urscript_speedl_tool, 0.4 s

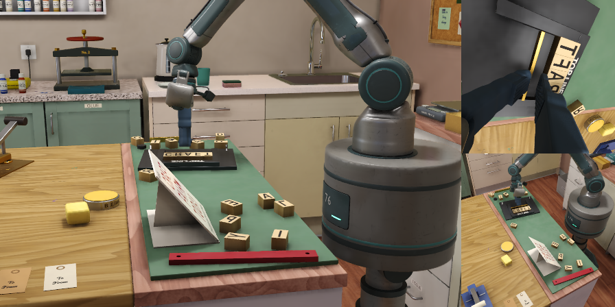R -125 361 1561, 1 96 -27, 5 -27 -96, 13. Base. Camera 429, 0 24 97, 100 0 0

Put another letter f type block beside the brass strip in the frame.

speedl(in_tool([0.035, -0.057, -0.054, 0.03, -0.20, 0.71]), a=5)
rq_move(119)
set_base([0.000, 0.000, 0.000])
